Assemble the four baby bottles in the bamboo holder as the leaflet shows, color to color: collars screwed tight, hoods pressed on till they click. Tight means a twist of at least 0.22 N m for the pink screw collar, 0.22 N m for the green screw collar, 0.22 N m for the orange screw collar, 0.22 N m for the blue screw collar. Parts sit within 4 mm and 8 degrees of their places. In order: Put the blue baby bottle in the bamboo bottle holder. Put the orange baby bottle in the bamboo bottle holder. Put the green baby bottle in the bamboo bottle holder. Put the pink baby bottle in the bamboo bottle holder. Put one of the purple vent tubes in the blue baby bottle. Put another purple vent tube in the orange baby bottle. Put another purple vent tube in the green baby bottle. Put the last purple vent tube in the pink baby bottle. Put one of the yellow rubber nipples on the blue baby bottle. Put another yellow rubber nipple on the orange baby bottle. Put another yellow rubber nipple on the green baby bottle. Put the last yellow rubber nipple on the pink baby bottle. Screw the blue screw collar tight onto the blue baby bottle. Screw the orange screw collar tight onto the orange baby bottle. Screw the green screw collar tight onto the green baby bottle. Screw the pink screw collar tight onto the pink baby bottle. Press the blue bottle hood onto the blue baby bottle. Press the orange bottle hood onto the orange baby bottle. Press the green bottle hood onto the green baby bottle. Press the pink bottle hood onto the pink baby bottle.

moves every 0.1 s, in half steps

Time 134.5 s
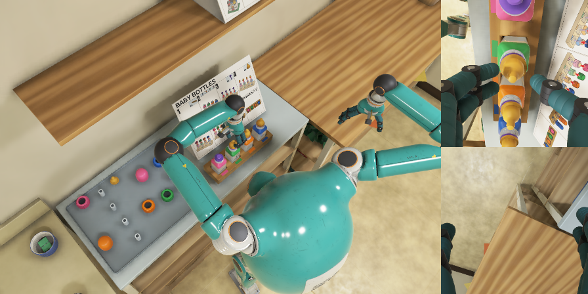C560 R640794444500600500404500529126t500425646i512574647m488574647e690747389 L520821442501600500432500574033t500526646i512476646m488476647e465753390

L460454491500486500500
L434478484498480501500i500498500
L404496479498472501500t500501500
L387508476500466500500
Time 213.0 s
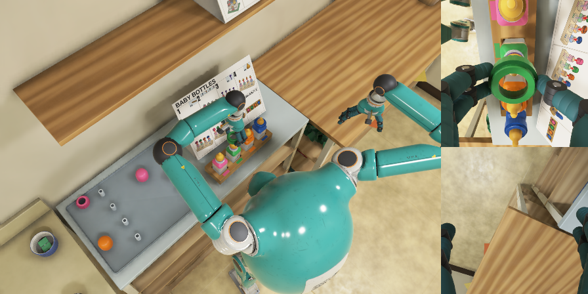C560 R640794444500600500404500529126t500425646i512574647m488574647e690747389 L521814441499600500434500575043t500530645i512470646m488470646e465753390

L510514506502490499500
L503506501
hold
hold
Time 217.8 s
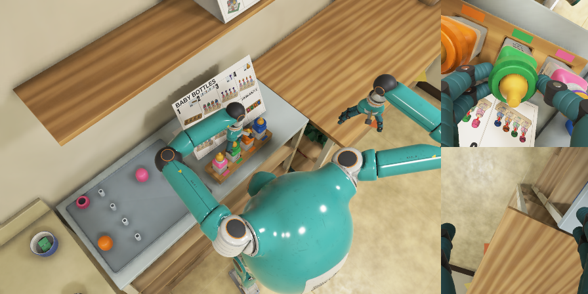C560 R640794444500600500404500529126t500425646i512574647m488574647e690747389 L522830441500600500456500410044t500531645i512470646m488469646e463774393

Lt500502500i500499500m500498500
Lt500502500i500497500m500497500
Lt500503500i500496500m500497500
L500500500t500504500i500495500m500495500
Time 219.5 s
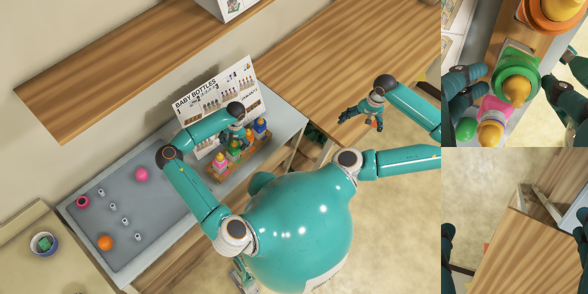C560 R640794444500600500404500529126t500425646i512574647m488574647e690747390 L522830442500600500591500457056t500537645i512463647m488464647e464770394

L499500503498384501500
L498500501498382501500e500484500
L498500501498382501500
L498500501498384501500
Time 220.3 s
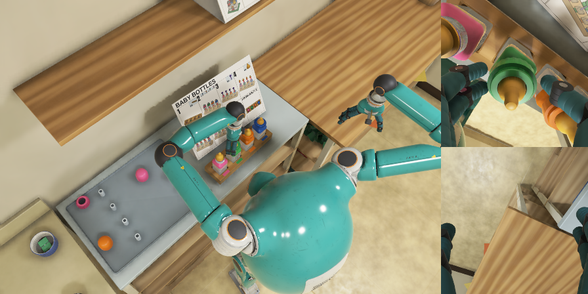C560 R640794444500600500404500529126t500425646i512574647m488574647e690747389 L521830442500600500513500599056t500537645i512463647m488464647e464765393

L497500499498386501500
L499500498498384501500
L501500497498382501500e506478499
L502500499496384502500
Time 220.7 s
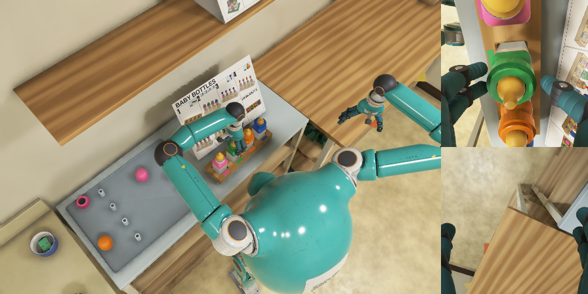C560 R640794444500600500404500529126t500425646i512574647m488574647e690747389 L521830442500600500431500573057t500537645i512463647m488464647e464762393

L500498500496382502500
L502500499498384501500
L501500497498386501500t500499500i500501500m500501500
L501500497498416501500t500495500i500505500m500505500
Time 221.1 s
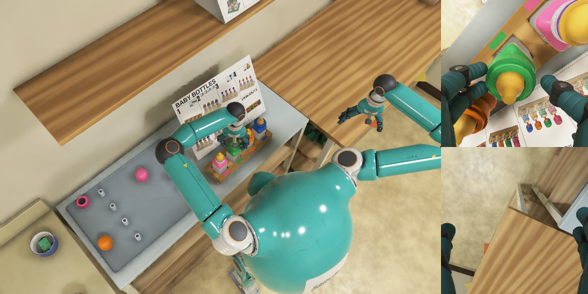C560 R640794444500600500404500529126t500425646i512574647m488574647e690747389 L521830441500600500400500497056t500537645i512464647m488464647e466758393

L500500500500460500500
Lt500495500i500505500m500505500
L500500500t500496500i500505500m500505500
Lt500501500i500505500m500501500
Lt500494499i500505499m500505499
Lt500483496i500512497m500512497
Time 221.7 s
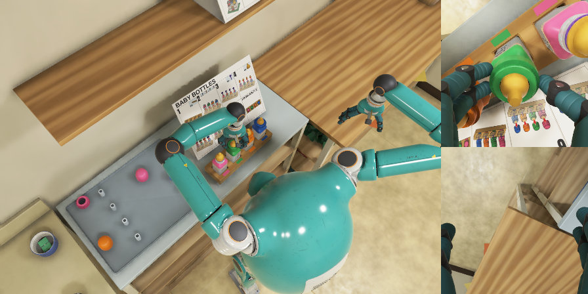C560 R640794444500600500404500529126t500425646i512574647m488574647e690747389 L521830441500600500401500488046t500533645i512470647m488469646e466758392

Lt500473492i500519495m500519495
L500500500500530500500t500473490i500520494m500520494
L498500501500578500500t500472490i500522494m500522494
L498500501502608499500
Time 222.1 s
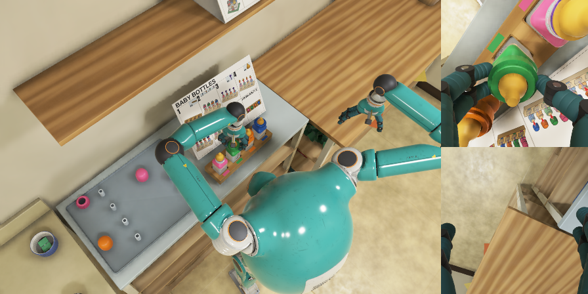C560 R640794444500600500404500529126t500425646i512574647m488574647e690747389 L521831441500600500403500526043t500530645i512470647m488470646e465759393

L499500503502616499500t500474491
L499500503502616499500
L499500503502616499500
L499500503502616499500
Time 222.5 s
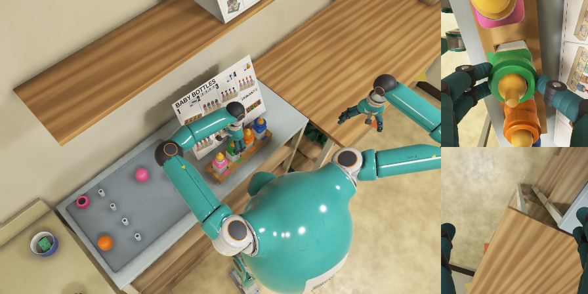C560 R640794444500600500404500529126t500425646i512574647m488574647e690747389 L521831442500600500458500591043t500530645i512470647m488470646e464763393

L501500502504618498500e498508501
L501502502504618498500
L500502500502618499500
L500500500502618499500
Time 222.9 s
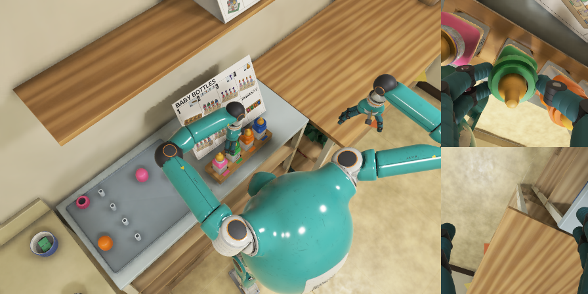C560 R640794444500600500404500529126t500425646i512574647m488574647e690747389 L521831442500600500533500594043t500530645i512470647m488470646e464766393

L501500502502616499500
L503500501502616499500
L502500499502618499500
L502502499504616498500
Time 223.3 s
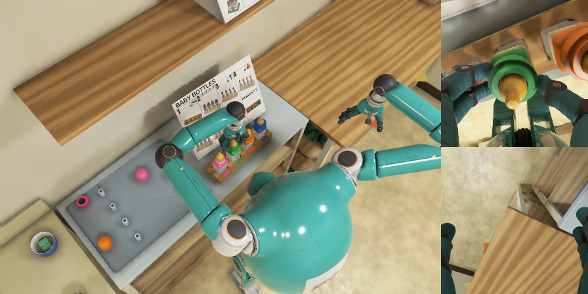C560 R640794444500600500404500529126t500425646i512574647m488574647e690747389 L522831442500600500597500523043t500530645i512470647m488470646e464769394

L501502497504618498500e499504498
L501500497502616499500
L499500498502616499500
L499502498502616499500
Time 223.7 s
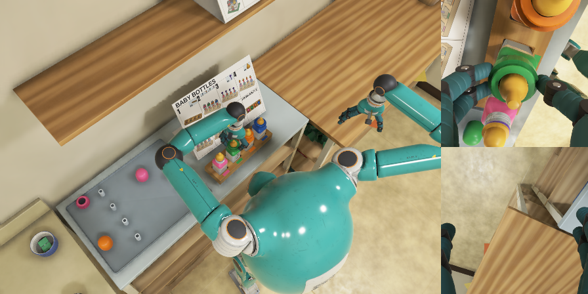C560 R640794444500600500404500529126t500425646i512574647m488574647e690747389 L522831442500600500580500439043t500530645i512470647m488470646e464770394

L499502498502618499500
L499500498502616499500
L499500498502616499500
L499500498502616499500
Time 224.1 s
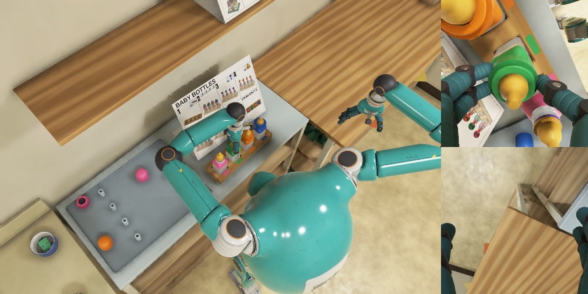C560 R640794444500600500404500529126t500425646i512574647m488574647e690747390 L522831441500600500515500401043t500530645i512470647m488470646e463773394

L499500498502616499500
L499500498502586499500
L500500500500540500500
hold
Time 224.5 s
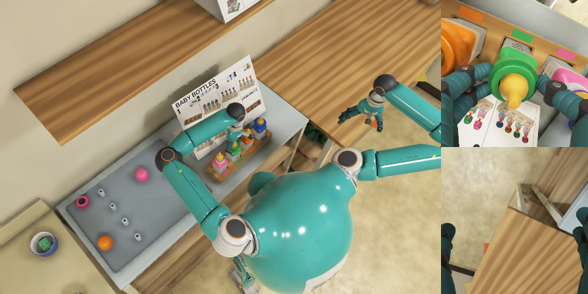C560 R640794444500600500404500529126t500425646i512574647m488574647e690747389 L522831441500600500455500411043t500530645i512470647m488470646e463774394

hold
Li500521494m500521495
Lt500488497i500510498m500510498
Lt500501500i500500501m500500501
Lt500502500i500499500m500499500
Lt500502500i500497500m500497500
Lt500503500i500496500m500496500
Lt500504500i500495500m500495500
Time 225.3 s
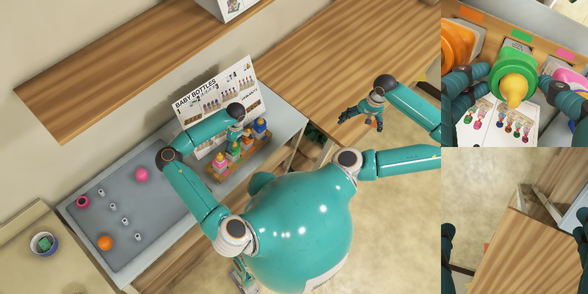C560 R640794444500600500404500529126t500425646i512574647m488574647e690747389 L522831441500600500455500411051t500534645i512466647m488466647e463774394

Lm500497500
hold
Li500500499
Lt500501501
L500500500500470500500
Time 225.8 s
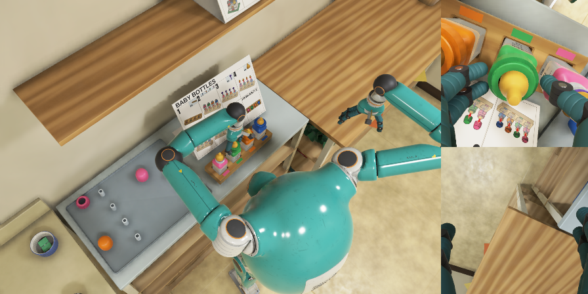C560 R640794444500600500404500529126t500425646i512574647m488574647e690747390 L522831441500600500455500411056t500537645i512464646m488464647e463774394

L500500500500424500500t500501500e500490500
L501500502498396501500
L501500502498386501500
L501500502498386501500
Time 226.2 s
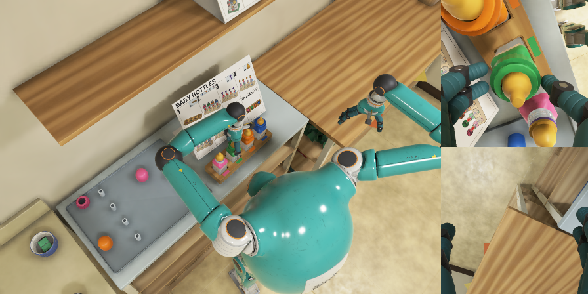C560 R640794444500600500404500529126t500425646i512574647m488574647e690747389 L522831442500600500534500406057t500538645i512464646m488464647e463772394

L501500502498386501500
L501500502498386501500
L499500503498388501500
L499498503498386501500
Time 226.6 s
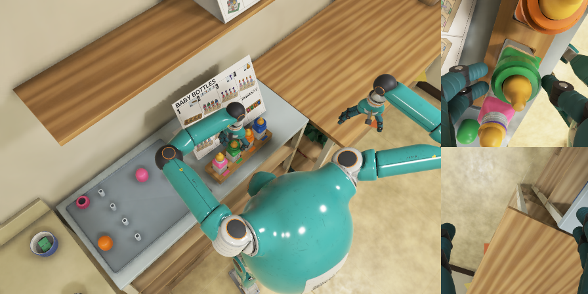C560 R640794444500600500404500529126t500425646i512574647m488574647e690747389 L522831442500600500589500455057t500538645i512464646m488464647e464771394

L499498503498386501500
L498500501498386501500e502484499
L498502501496386502500
L500500500498386501500
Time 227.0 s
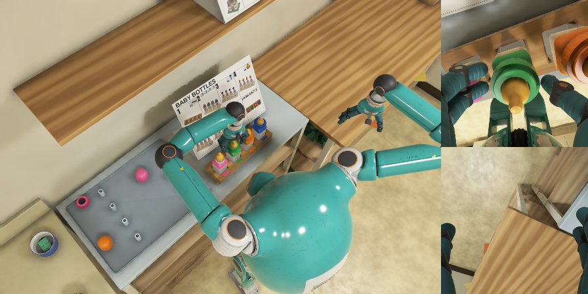C560 R640794444500600500404500529126t500425646i512574647m488574647e690747389 L521831442500600500592500538057t500538645i512464646m488464647e464768393

L500500500498386501500
L497500499498388501500
L497500499498386501500
L499500498496386502500
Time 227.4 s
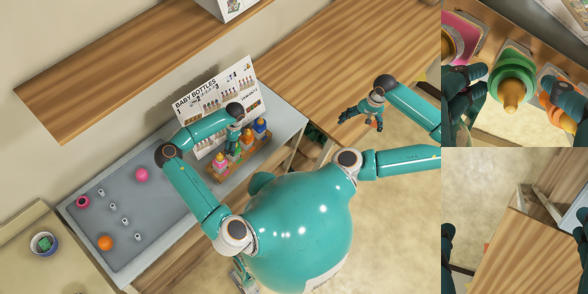C560 R640794444500600500404500529126t500425646i512574647m488574647e690747389 L521831442501600501531499595057t500538645i512464646m488464647e464766393

L499500498496386502500
L500498500498388501500
L499498498498388501500t500499500i500501500m500501500
L499500498498416501500t500495500i500505500m500505500
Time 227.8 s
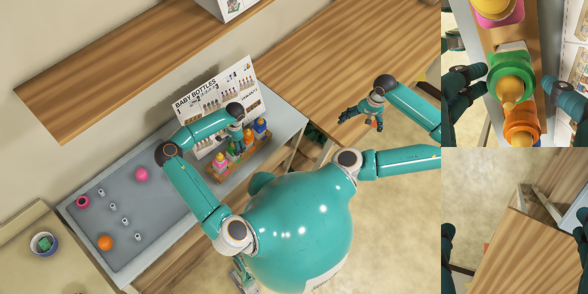C560 R640794444500600500404500529126t500425646i512574647m488574647e690747389 L521831442500600500448500585057t500538645i512464646m488464647e464764393

L500500500498462501500
Lt500495500i500505500m500505500
Lt500495500i500504500m500505500
Lt500501500i500505500m500501500
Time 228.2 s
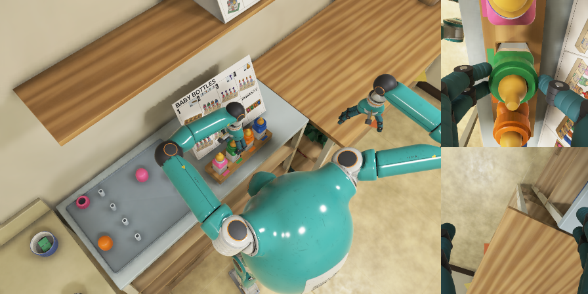C560 R640794444500600500404500529126t500425646i512574647m488574647e690747389 L521831442500600500434500575047t500533645i512469646m488468647e464763393

Lt500494499m500505499
Lt500483496i500512498m500513497
Lt500472491i500518495m500520494
L500500500502530499500t500473490i500520494m500521494
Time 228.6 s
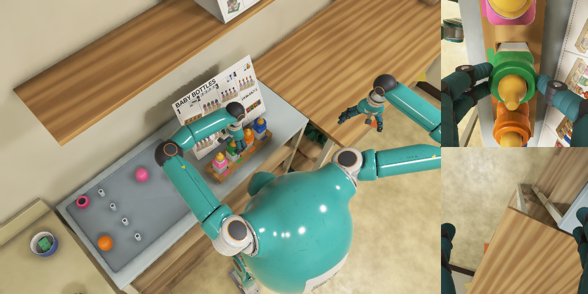C560 R640794444500600500404500529126t500425646i512574647m488574647e690747389 L521831442500600500437500577044t500531645i512470646m488469646e464763393

L500502500502576499500t500472491i500522494m500523494e500502500
L501502502502604499500t500473491
L501500502502612499500
L501502502502614499500
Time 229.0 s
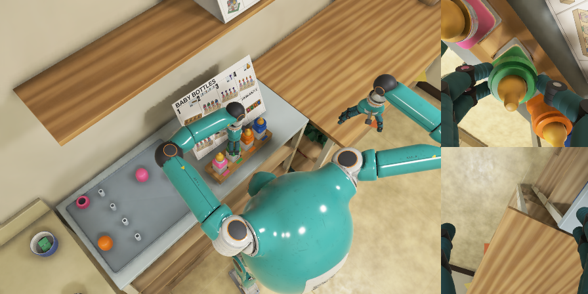C560 R640794444500600500404500529126t500425646i512574647m488574647e690747389 L521831442500600500509500600044t500530645i512470646m488469647e464765393

L501502502504616498500
L501502502504614498500
L500502500502614499500
L500502500502612499500
